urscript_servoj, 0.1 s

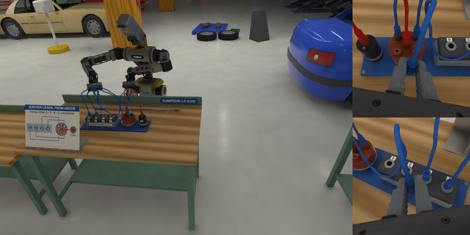R joints 81 50 -84 99 -106 41 6, 582 -138 207, 58 48 -66, 69 -71 10, 12. L joints 96 29 -103 116 -136 86 91, 506 90 203, 72 11 -69, 2 -99 -13, 15. Torso joints 476. Base. Camera 1846 969 1013, -78 -29 -55, -31 95 -6
servoj([1.4064, 0.8758, -1.4665, 1.7213, -1.8559, 0.7241, 0.1034]) # right
rq_move(227) # right
servoj([1.6735, 0.5033, -1.7979, 2.0219, -2.3799, 1.4965, 1.5885]) # left
rq_move(219) # left
set_torso([0.476])
set_base([0.000, 0.000, 0.0000])

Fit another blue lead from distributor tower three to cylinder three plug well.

servoj([1.3433, 0.8470, -1.4458, 1.7212, -1.9916, 0.6282, 0.2640]) # right
rq_move(255) # right
servoj([1.6261, 0.4638, -1.8121, 1.9907, -2.5086, 1.5239, 1.7244]) # left
rq_move(255) # left
set_base([0.000, 0.000, 0.0001])
